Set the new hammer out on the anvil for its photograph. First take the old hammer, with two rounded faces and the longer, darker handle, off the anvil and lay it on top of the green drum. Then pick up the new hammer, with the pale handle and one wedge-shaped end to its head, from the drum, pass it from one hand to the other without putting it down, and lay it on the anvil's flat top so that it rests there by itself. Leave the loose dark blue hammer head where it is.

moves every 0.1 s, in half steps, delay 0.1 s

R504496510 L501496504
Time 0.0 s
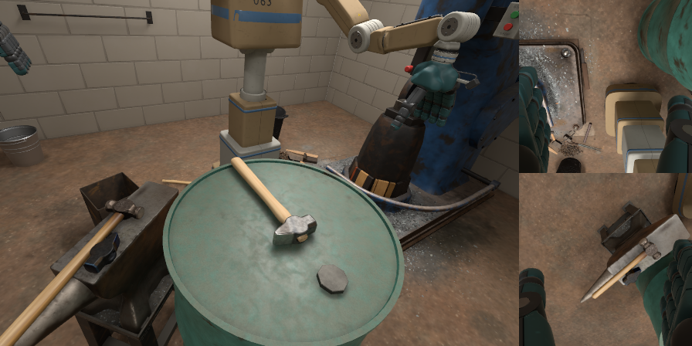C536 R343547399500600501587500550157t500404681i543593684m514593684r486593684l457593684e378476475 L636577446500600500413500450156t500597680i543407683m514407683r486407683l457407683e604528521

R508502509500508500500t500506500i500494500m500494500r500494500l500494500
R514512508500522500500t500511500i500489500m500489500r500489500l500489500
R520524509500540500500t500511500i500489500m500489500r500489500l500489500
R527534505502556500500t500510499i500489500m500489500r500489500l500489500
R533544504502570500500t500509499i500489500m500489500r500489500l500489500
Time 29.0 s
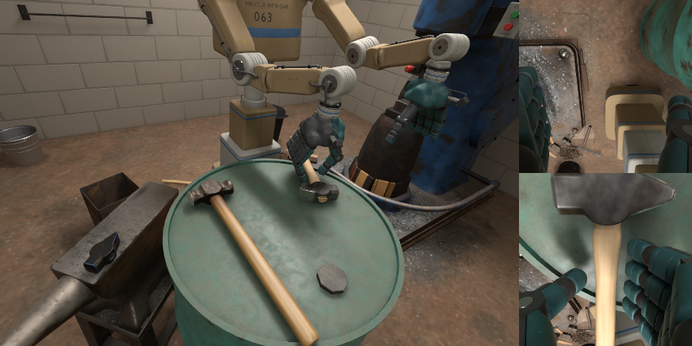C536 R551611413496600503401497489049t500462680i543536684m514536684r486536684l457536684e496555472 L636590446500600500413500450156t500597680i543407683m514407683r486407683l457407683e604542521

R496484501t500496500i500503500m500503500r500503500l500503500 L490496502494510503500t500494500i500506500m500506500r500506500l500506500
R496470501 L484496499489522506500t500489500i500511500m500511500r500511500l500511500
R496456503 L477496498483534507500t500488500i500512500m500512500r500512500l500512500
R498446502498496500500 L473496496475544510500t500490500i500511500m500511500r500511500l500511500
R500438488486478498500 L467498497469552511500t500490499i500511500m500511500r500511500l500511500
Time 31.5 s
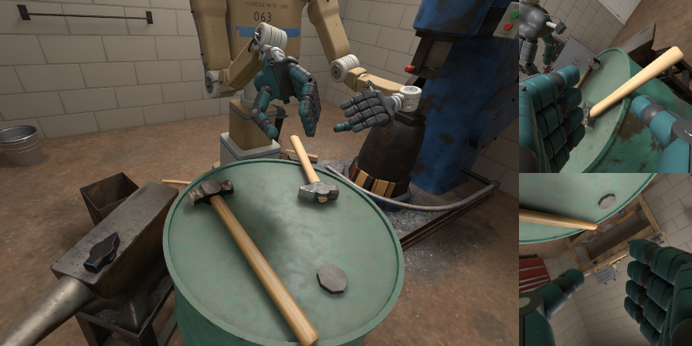C536 R521560381521544413594467506055t500458680i543539684m514539684r486539684l457539684e467577495 L579585450408519465495582557061t500546680i543459683m514459683r486459683l457459683e599564545

R472466501456458554500 L444490516442532504500t500500501i500498500m500498500r500498500l500498500
R476468502459464548500 L448488515446528503500i500499500m500499500r500499500l500499500
R480472501466470540500 L454490514452524502500
R486478502473478531500 L466490512462520502500
R490482504480484524500 L475492510472514503500
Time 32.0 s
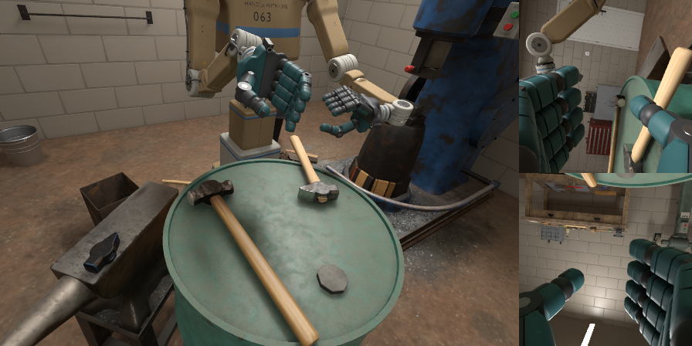C536 R515552381535526410590516540055t500458680i543539684m514539684r486539684l457539684e449578496 L566583454401502484500599511062t500546681i543458683m514458683r486458683l457458683e594561536

R494486503485490517500 L483494507480510501500
R495490505488492512500 L487494506486508500500
R497494505
hold
R500494502500500500500
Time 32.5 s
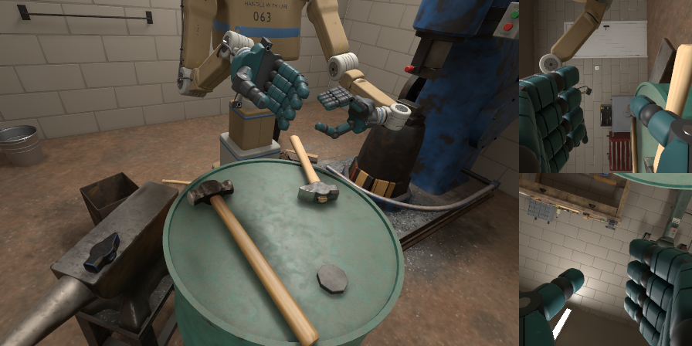C536 R514550381538522410586528543055t500458680i543539684m514539684r486539684l457539684e444578496 L563582454401500490500600500062t500546681i543458683m514458683r486458683l457458683e593559533

hold
R501498504
R501504504e507508495 L499504504e503500491
R501516504e507520495 L499516504e503512491
R500530502e505532493 L499530504e505526491
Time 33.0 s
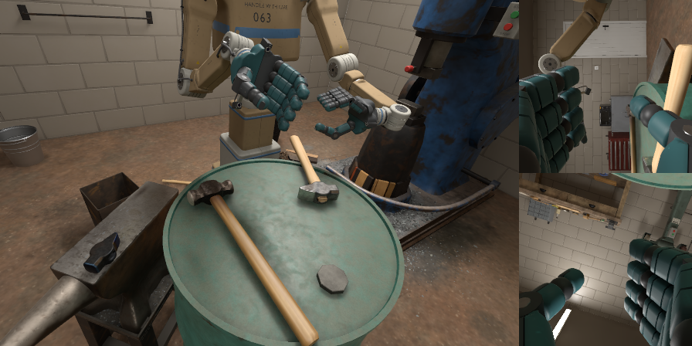C536 R514552381538522410586529543055t500458680i543539684m514539684r486539684l457539684e444579496 L564584454401500490500600501062t500546681i543458683m514458683r486458683l457458683e593560533

R500542502e506540497 L501540504498500500500e504530487
R500552502e504544501 L499550504e506530485
R501546504e506542499 L499544504e504532487
R501540504e505540495 L499540504e504532489
R499536504e503540493 L501538504e504532489
